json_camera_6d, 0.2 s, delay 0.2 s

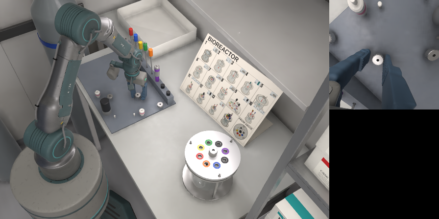R -140 -71 1558, 0 61 79, -95 -26 19, 36. Base. Camera 1223, 0 -60 -80
{"arm": {"position": [-0.140, -0.071, 1.558], "rotation": [-0.321, 0.751, -0.576, -0.947, -0.256, 0.193], "gripper": 0.036}, "base": [0.000, 0.000, 0.000]}

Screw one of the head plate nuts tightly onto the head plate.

{"arm": {"position": [-0.140, -0.070, 1.558], "rotation": [-0.321, 0.756, -0.570, -0.947, -0.258, 0.191], "gripper": 0.015}, "base": [0.000, 0.000, 0.000]}
